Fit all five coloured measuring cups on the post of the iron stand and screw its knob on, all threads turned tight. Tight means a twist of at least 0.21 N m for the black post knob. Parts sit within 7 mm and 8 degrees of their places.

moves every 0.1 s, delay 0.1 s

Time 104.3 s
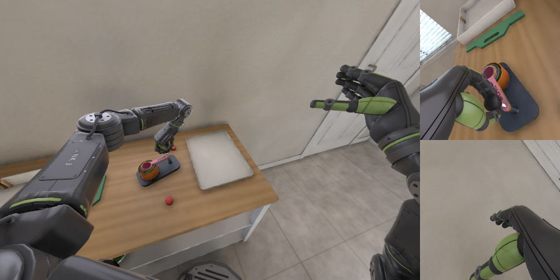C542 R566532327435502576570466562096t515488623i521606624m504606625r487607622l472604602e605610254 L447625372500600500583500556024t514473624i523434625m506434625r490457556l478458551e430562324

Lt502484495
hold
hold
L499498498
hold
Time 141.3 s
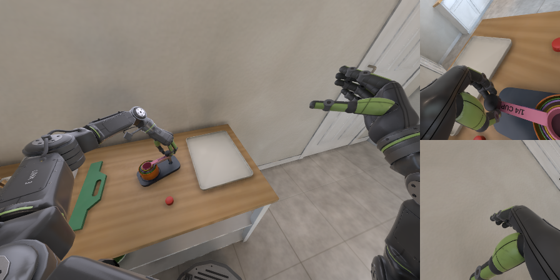C542 R566533327435502576570466562096t515488623i521606624m504606625r487607622l472604602e605610254 L446633373502600500401502515027t515474624i524433625m506432625r490457556l478458551e402569310

L501499499500458501500e467491473
L500498498500454500500i500498500m500498500
L500498498500457500500t500502500i500498500r500502502l500501502e478479481
L501499498500462501500r500503503l501502503e488472491
L501499499500468501500t500502500m500499500r500502506l501502505
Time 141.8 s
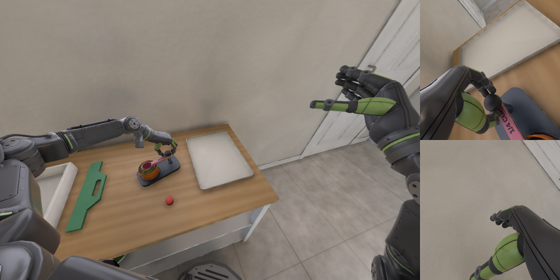C542 R566532327435502576570466562096t515488623i521606624m504606625r487607622l472604602e606610254 L446633373500600501418500443034t515478624i524428625m506428625r490459558l478459553e390560300

L501498499500472500500t500502501i500499501r500501505l500501503
Re500499500 L500499498500474500500m500499501l500500502e499487499
L500499498500474500500i500499500r500500502l500500502
L501499499500473500500r500500502
L501499499500471500500r500500502
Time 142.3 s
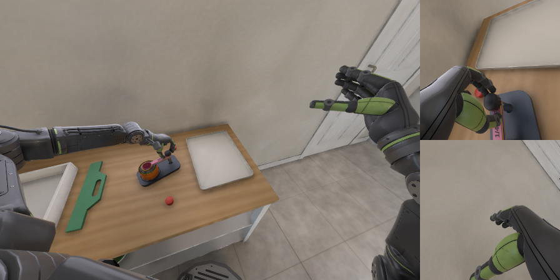C542 R566533327434502576570466562096t515488623i521606624m504606625r487607622l472604602e605610254 L446633372500600501455501411038t514480625i524427625m506427626r490460563l478461557e389555299

L501498500501471500500r500500502l500500502
L500498500501466501500r500500502e508503510
L500498500500457501500
L501498500500451500500l501500501e525502525
L500499500500448501500
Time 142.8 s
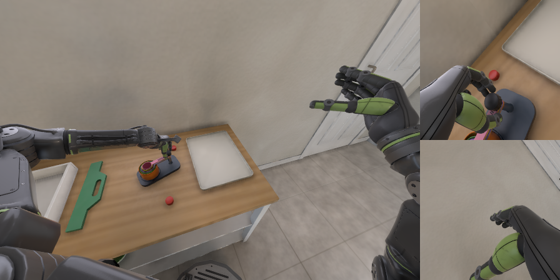C542 R566533327435502576570466562096t515488623i521606624m504606625r487607622l472604602e605610254 L447633373500600501523501403038t514480625i524427625m506427626r490460566l478461559e395557305

L500499500500447501500
L500500499500447501500e539506528
L500499499499447501500
L500498499499447501500
L501499499499447501500e541511519
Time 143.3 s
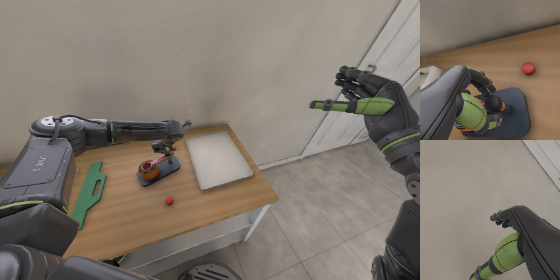C542 R566533327435502576571466562096t515488623i521606624m504606625r487607622l472604602e605610254 L446632373499600500597501474038t514480625i524427625m506427626r490460566l479461559e414561318

L501499499500447501500
L501499499500447500500
L500499499500447500500
L500499499500458500500
L499499499500478500500
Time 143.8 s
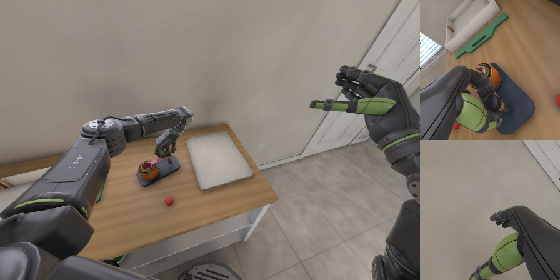C542 R566533327435502576571466562096t515488623i521606624m504606625r487607622l472604602e605610254 L446632373499600499584501554038t515480625i524427625m506427626r490460566l479461559e431567324

hold
hold
L500499499500501500500
hold
hold
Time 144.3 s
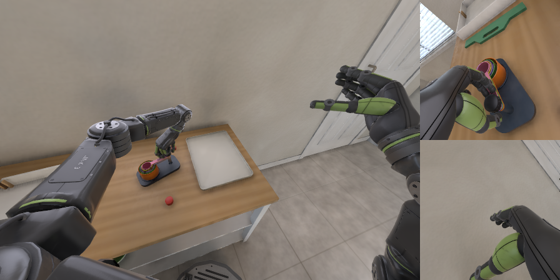C542 R566533327435502576570466562096t515488623i521606624m504606625r487607622l472604602e605610254 L446632373499600499581501559038t515480625i524427625m506427626r490460566l479461559e432568324

hold
Lt500494500i500504501m500505500
Lm500506500
Lt500494500i500505500m500506500
Lt500495500i500506500m500505500
Lt501495499i499504499m500503499
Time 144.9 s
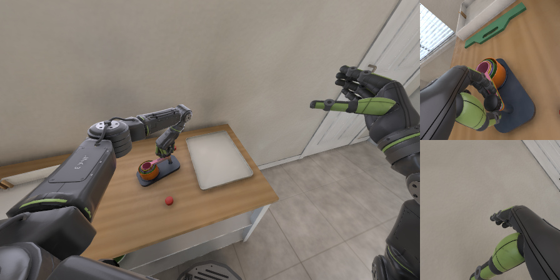C542 R566533327435502576570466562096t515488623i521606624m504606625r487607622l472604602e605610254 L446632373499600499581501559028t515474625i524431626m506432626r490460566l479461559e432568324

Lt501487496i499506498m500506497r500500497l500500498
L500499499500501500500t502481494i499508497m500509496
L500499499500507500500t502483495r500500497l501500497e499495500
L499498498500517500500t502482495i499508498r500500497l501499497
L499498498500531500500t501485496i499507499m500508497r500500497
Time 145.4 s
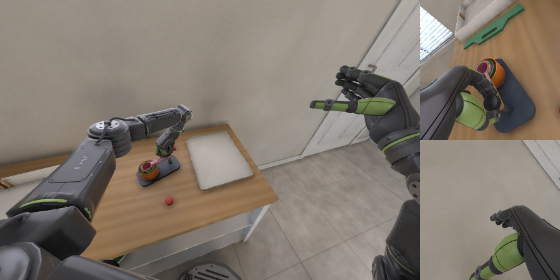C542 R566533327434502576570466562096t515488623i521606624m504606625r487607622l472604602e605610253 L446633373499600499585501552023t516472624i524434625m506433625r490460563l479461557e431566324

L499498499500543500500t499488497i499505499m500506498r500500497l500500498
L499499498500550499500r500500497l500500498e470486492
L499499498500551499500l500500498
L499499498500551499500t499485496m500506498r500499497l500499498
L499499498500551499500t499484495i499506498m500507497l500499498
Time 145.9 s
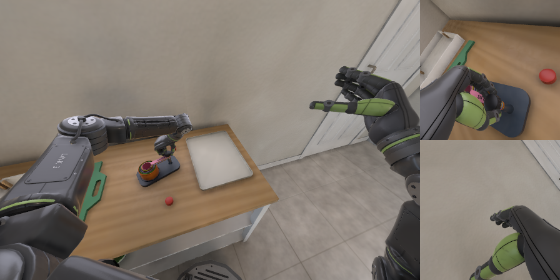C542 R566533327434502576570466562096t515488623i521606624m504606625r487607622l472604602e605610253 L446633373499600500593501462023t516472624i524434625m506433625r490460558l479460553e414560318

L499499498501551499500t499483495i499507498e462490479
L499499498501551499500r500499499l500499499
L499498498500552500500t499483494m500508497l500499499
L499499499500552500500t498483494r499499499e467495472
L499499499500550499500i499508498r499499499
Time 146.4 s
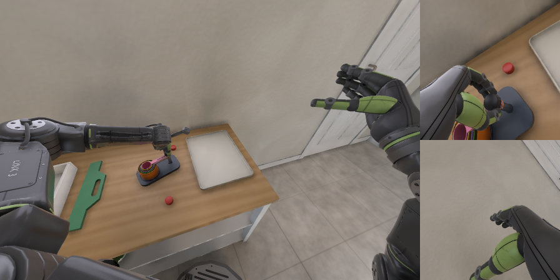C542 R566532327434502576570466562096t515488623i521606624m504606625r487607622l472604602e605609254 L447632373498600501531501405023t516471624i524434625m506433625r490459557l478458551e395556305

Re499500499 L499499499500549499500t498483495r499498499e480492480
L499499499500541499500
L499498499500531499500
L499498499499526499500
L499499500499525499500
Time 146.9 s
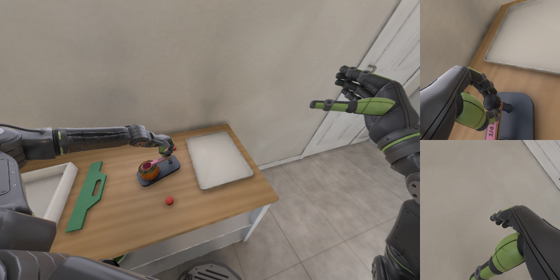C542 R566533327435502576570466562096t515488623i521606624m504606625r487607622l472604602e605610254 L447633372499600501458501409023t515471624i524434625m506432625r489457556l478458551e389553299

L500498500500524499500
L500498500500524499500e500510502
L500498500500525499500t499488496i499506498m500508497e502517501
L500498500500525500500t499490497i499505499m500507498e503519502
L501498500501529500500t499488497e507524506
